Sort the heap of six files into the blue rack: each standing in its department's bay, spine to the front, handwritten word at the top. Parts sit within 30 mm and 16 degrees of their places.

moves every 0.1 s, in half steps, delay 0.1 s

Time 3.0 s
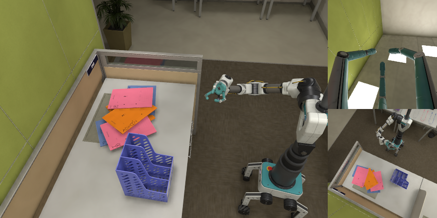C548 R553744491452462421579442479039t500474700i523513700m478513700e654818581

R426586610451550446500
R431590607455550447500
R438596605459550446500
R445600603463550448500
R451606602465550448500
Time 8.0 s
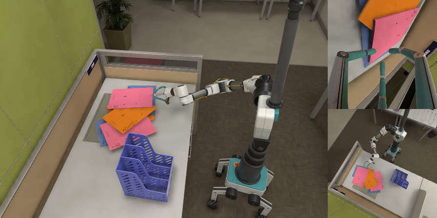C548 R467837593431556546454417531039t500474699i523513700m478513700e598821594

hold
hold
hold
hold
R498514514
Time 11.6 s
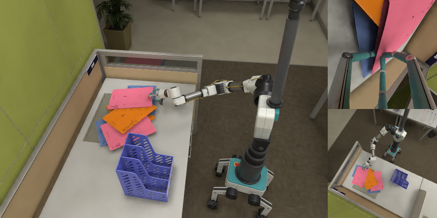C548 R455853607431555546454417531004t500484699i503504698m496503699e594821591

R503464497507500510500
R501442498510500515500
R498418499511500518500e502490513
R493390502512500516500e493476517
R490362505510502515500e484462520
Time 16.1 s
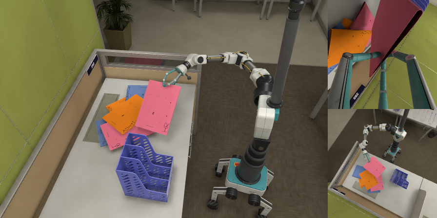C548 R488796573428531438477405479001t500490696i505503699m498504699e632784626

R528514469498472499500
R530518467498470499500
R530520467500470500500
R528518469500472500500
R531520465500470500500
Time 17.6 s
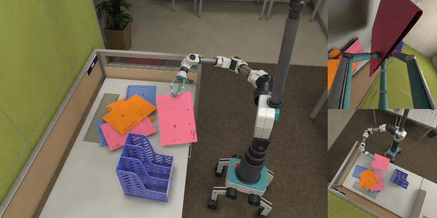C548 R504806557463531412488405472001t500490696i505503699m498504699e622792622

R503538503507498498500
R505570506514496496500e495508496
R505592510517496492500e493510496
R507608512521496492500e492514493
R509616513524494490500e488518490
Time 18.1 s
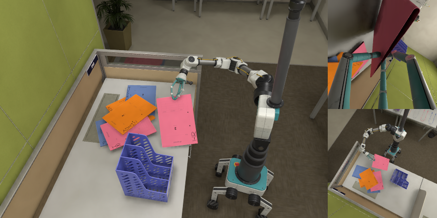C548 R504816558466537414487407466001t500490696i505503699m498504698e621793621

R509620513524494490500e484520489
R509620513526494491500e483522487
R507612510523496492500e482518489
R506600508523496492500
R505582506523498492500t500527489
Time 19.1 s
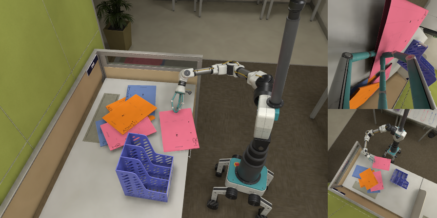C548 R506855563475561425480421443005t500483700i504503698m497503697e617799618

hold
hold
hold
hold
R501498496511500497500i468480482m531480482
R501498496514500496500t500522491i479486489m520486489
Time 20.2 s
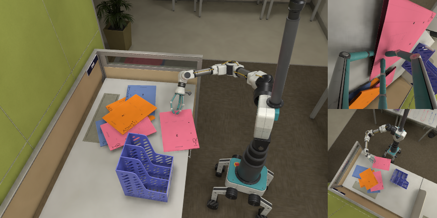C548 R507858563477568430478426436027t500479699i516510699m484510699e615798618

R506492508518500495500t500492501i502501500m498501500
R511490528514500496500t500492502i498499500
R518488545
R520470554
R520452552e518470516
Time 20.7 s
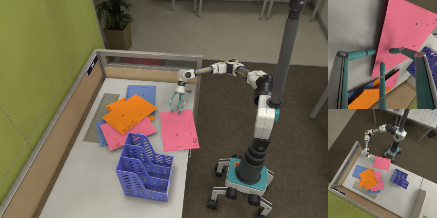C548 R508857567479575437476434429041t500473699i523513699m476514699e615795619

R515438540t500500501
R512438531t500504499
R510454517
Rt500503499
hold
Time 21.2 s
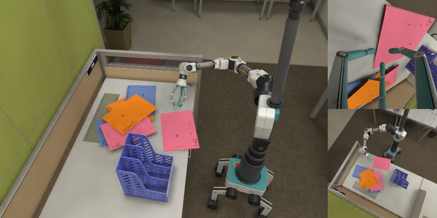C548 R511847575479575438476434429041t500472699i523513699m477513699e619789622

Rt500501500
R501496498
hold
R501496498
R501486498e498508493
R501470498e498510485
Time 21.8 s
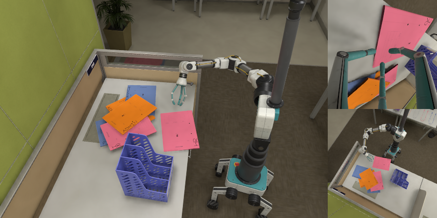C548 R511846576479575438476434429040t500474699i523513699m477513699e619789622

R501450496502500501500e498504477
R501434496e498494472
R501426496e494484471
R501430498e493478473
R501438498e495474476
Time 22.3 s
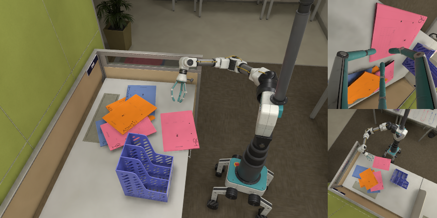C548 R511835576478576438476434428040t500474699i523513699m477513699e619788618

R501444498e494470477
R502446499e496470478
R501446496e494470477
R501448496e492472477
R501454496e493476475
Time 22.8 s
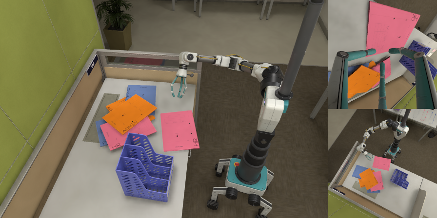C548 R511825576479576438476435428040t500474699i523513699m477513699e618783614

R501468496e493484475
R502484499e494496479
hold
hold
R501496498500500500500
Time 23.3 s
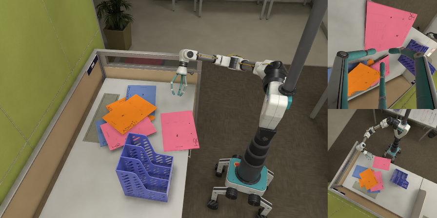C548 R511820576479576438476435428040t500474699i523513699m477513699e617780609

hold
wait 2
B499504500
B496510500
B494518501
B491525501
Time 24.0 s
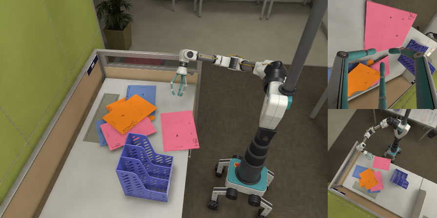C548 R511820575479575438476434429040t500474699i523513699m477513699e617780607

B488532501
B486538501
B484544501
B482549501
B480553501
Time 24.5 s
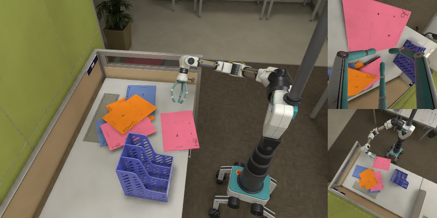C548 R511820554479576438476434428040t500474699i523513699m477513699e616780588

R503496497 B479557502
B478561502
B476564502
B475566502
B475567502
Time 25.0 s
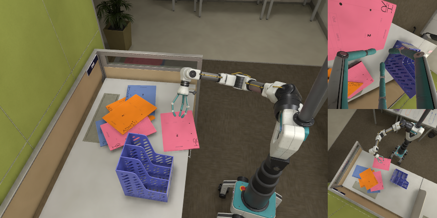C548 R511820519480576438477434428040t500474699i523513699m477513699e617780554

B476567501
B476567501
B476566502
B476563502
B478560502
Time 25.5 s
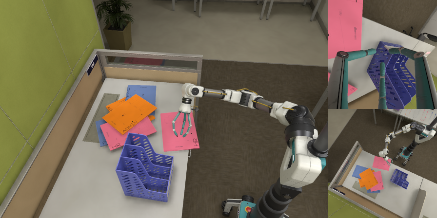C548 R512820480480576438477435428040t500474699i523513699m477513699e617780515

B479557502
B480553501
B482548501
B485542501
B487536501
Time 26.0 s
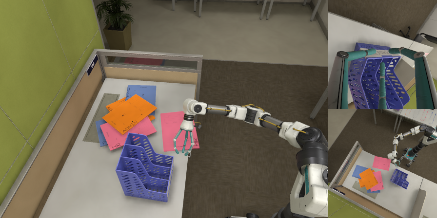C548 R513819447480576438478435428040t500474699i523513699m477513699e618780483

B489530501
B491523501
B494516500
B497509500
hold
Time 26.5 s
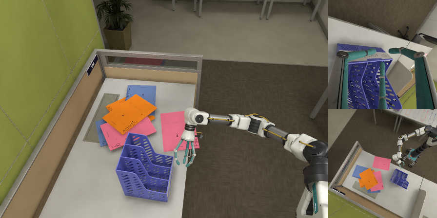C548 R513820430480576438478435428040t500474699i523513699m477513699e619780467

hold
hold
hold
hold
R505504497506508495500
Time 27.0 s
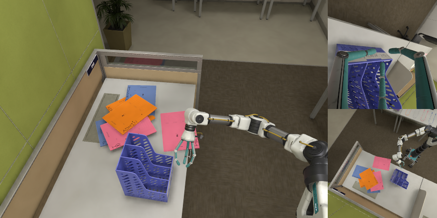C548 R514820430480575437478434428040t500474699i523513699m477513699e619780466

R511512505509518490500
R519524514518534482500
R524532524524546476500
R528542539531560472500
R530546555538570471500
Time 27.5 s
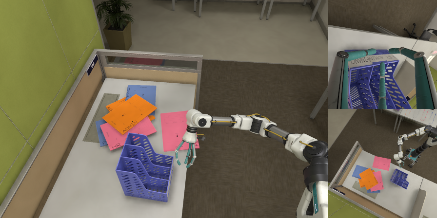C548 R515823432479580444466440427040t500474699i523513699m477513699e622780468

R535548566543576473500
R538548571544580477500
R539544574544584484500
R540544576542586491500
R542542577539588503500
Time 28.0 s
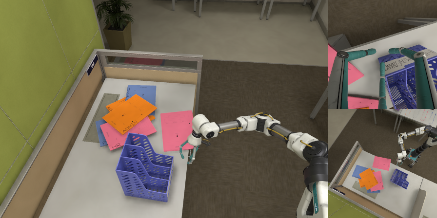C548 R521833446476595479424468443040t500474699i523513699m477514699e629780470

R545540576538588513500
R548538572534586525500
R549536568531584536500
R550534563527576552500
R552532557521570562500
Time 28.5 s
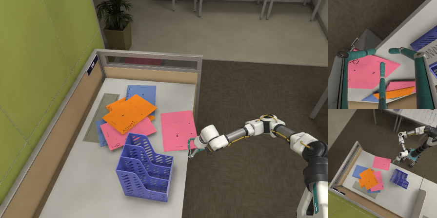C548 R530843466470593523405471494040t500474699i523513699m477513699e640786471

R553530547516558575500
R551528538509548582500
R549524525505534583500e634516483
R544522515500522577500
R536518506498510564500
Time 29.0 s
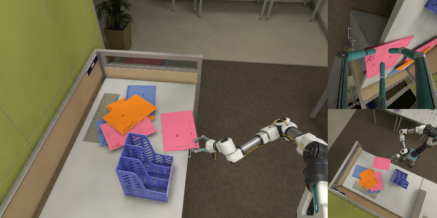C548 R537848478448572547429434523040t500474699i523513699m477513699e664792469

R527514502498504549500
R517508499
R509504496499500516500
hold
hold
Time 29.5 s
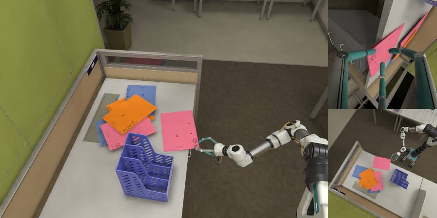C548 R542850480429549551459413528040t500474699i523513699m477513699e678794465

hold
hold
R491518504497502495500
R483538510495504490500
R473552515491506487500
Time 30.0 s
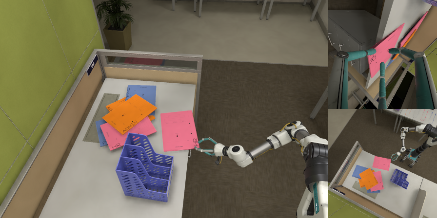C548 R542851480429549551460413529040t500474699i523513699m477513699e678795464

R467550520493506490500
R462536524494506492500
R461520528
R458508529e460506501
R462502529
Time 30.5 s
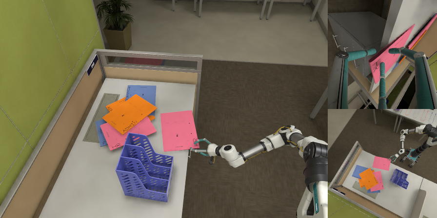C548 R535860485434556551456417534040t500474699i523513699m477513699e670801461

R472498519
R485498510
hold
Rt500502500i498499500m502499500
Rt500505500i496498500m504498500
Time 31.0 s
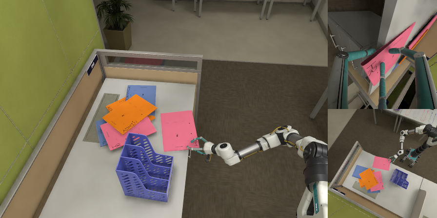C548 R530861488435556551456417534040t500474699i523513699m477513699e666801462

Ri496498500m504498500
Rt500505500i496498500m504498500
Rt500505500i496498500m504498500
Rt500499500i496498500m504498500
Rt500498500i496498500m504498500
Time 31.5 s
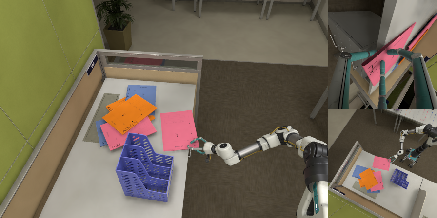C548 R530861488435556551456417534026t500481699i517510699m483510699e665801462

Ri496498500m504497500
Ri496497500m504497500
Ri496497500m504497500
Ri496497500m504497500
Ri496497500m504497500
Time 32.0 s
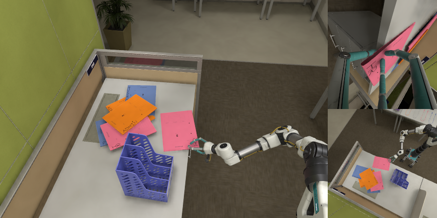C548 R530861488435556551456417534020t500478700i511507700m488507700e665801462

Ri495497500m504497500
Ri495497500m505497500
Ri495496500m505496500
Ri495495499m505495499
Ri495495499m505495499
Rt500511497i486490493m513490493
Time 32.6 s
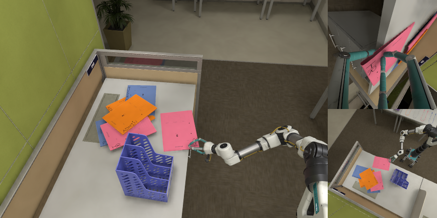C548 R530860488434555551456417534013t500477700i506505701m494506700e666801462

Rt500522492i474483485m525483485
R502498499500500500500t500531488i465477477m534478478
R503482497503500503500t500529489i466478479m533479480
R503464497506500508500
R501442498507500510500
R498418501507500510500
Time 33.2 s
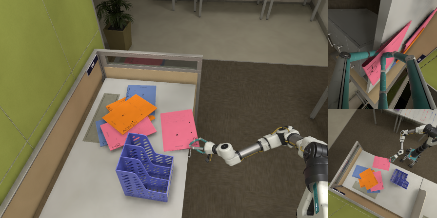C548 R530857488432551553459414531006t500482698i504504699m497504698e667801461

R492384506e504456535
R486356511e494438548
R482336513t500524491e486426554
R480328513e480424553
R480322513e476426547
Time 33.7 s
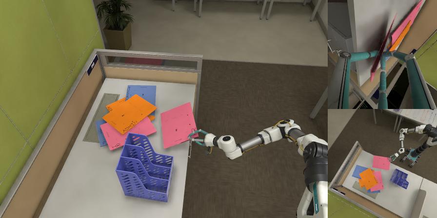C548 R528836490430547554463412529003t500485697i505501699m499503698e667794467

R480322513t500522492e473428542
R480320513e468432537
R480322513e463438533
R478326512e459446528
R476332510498502501500e450456521
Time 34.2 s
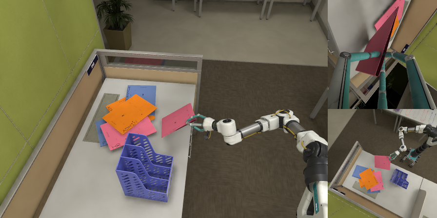C548 R524801494431548554463412530002t500486695i504502699m497502698e661780475

R465340500490506507500e427474508
R453346490478512512500e399488496
R437348482468518518500e367496484
R428344475460524524500e345490474
R424340469453528526500e333476464
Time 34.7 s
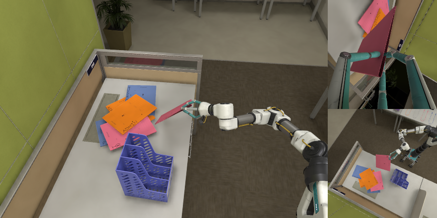C548 R514768494431550552471415543002t500487695i503503699m497503699e644775476

R427336466450530527500e332458455
R432334463446530528500e336440448
R439332459444532529500e346424443
R450330456439536532500e356410437
R462328453436540533500e368396432
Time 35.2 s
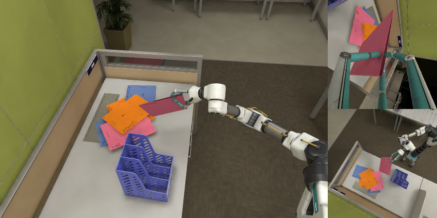C548 R500736488432556547498434575002t500487695i503503699m497503699e610767467

R477330450432542534500e385388431
R494334448427542535500e402386430
R508352450432540532500e425398436
R517376455440536528500e445412446
R518406466452528521500
